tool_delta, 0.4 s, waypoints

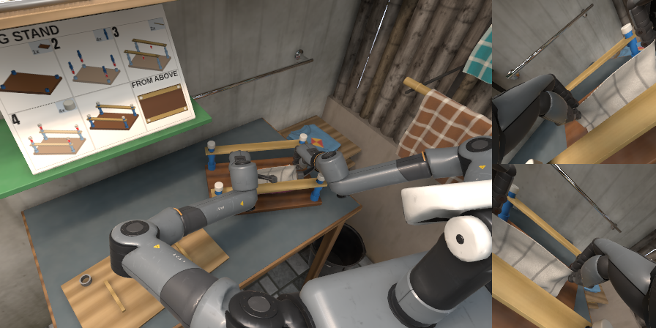R 233 800 793, -8 96 29, -26 -30 92, 0, tips 14 42 124, 24 51 125, 6 51 125, -13 48 120. L 38 804 752, -3 96 28, 10 28 -95, 0, tips 16 -39 124, 24 -50 125, 6 -48 125, -13 -48 121. Base. Camera 1730, 5 71 70, 100 -7 0

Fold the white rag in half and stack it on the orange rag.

R499508519499500499500t507532484i498480490m500490494r500500500 L499492518498500502500t504467484i498519491m500510495r500500500 B500500500
